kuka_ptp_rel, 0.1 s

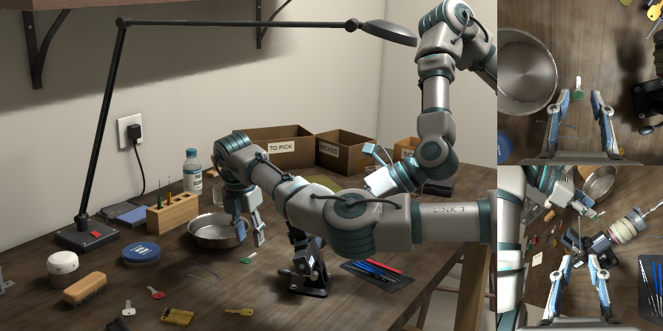R joints 140 -9 -119 119 -121 62 -4, 440 126 1015, 79 21 -58, -24 -77 -59, 30. L joints 83 12 -62 51 78 -97 -69, 642 87 918, -6 -22 -97, -97 24 1, 38. Torso joints 308. Base. Camera 226 1112 1471, 36 -87 -33, -93 -37 -1

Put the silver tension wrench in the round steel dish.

R: PTP_REL {A1 -1.45, A2 -1.02, A3 0.01, A4 -0.79, A5 -0.70, A6 2.04, A7 0.56}
L: PTP_REL {A1 -0.43, A2 -0.11, A3 -0.17, A4 -0.36, A5 -0.20, A6 0.54, A7 -0.34}
SET_torso({t1 1.0})
